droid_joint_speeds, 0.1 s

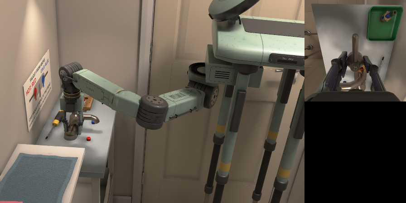R joints -65 100 84 97 79 94 52, 728 142 89, 1 0 -100, 100 9 1, 44. Torso joints 616. Camera 332 1394 954, 6 -87 -49, -99 -10 6

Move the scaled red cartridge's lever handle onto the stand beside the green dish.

[-0.07, -0.19, 0.21, 0.11, 0.22, -0.20, 0.00, 0.68, 0.001]
